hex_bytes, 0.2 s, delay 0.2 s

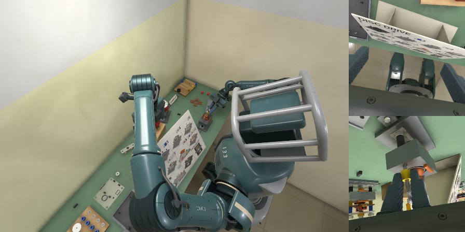R 218 860 679, -55 74 -39, 58 0 -81, 13. L -91 526 345, 0 100 0, 55 0 84, 110. Base. Camera 958, -1 80 60, 100 1 0

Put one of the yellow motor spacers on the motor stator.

80180180A800800800FF8800800800800800800000800800800
